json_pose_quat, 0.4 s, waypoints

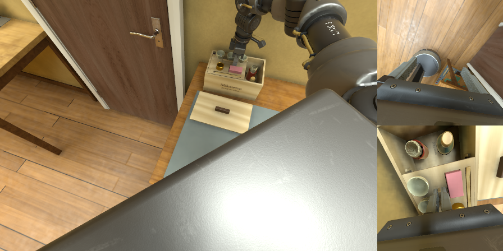R 572 -560 138, 0 0 -100, -70 71 0, 7. L 412 371 318, 0 0 -100, 84 -54 0, 110. Base. Head -30 62. Camera 106 -32 740, 41 -23 -88, -50 -87 0
{"right": {"position": [0.572, -0.560, 0.138], "rotation": [0.000, 0.381, -0.925, 0.001], "gripper": 0.007}, "left": {"position": [0.412, 0.371, 0.318], "rotation": [0.000, -0.878, -0.479, 0.001], "gripper": 0.110}, "base": [0.000, 0.000, 0.000], "head": [-0.522, 1.082]}

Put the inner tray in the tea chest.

{"right": {"position": [0.572, -0.561, 0.127], "rotation": [-0.001, 0.381, -0.925, 0.001], "gripper": 0.000}, "left": {"position": [0.411, 0.371, 0.318]}}
